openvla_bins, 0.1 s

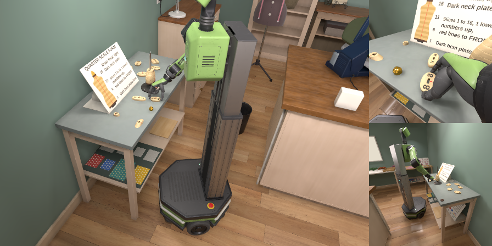R -188 -165 1772, -13 97 19, -99 -14 4, 40, tips 15 9 125, 15 84 126, 6 43 74, -10 40 66. Base. Camera 1811, 6 -77 -64

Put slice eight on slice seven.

128 128 128 128 128 128 69 127 132 128 128 125 128 128 128 128 128 128 128 128 128 128
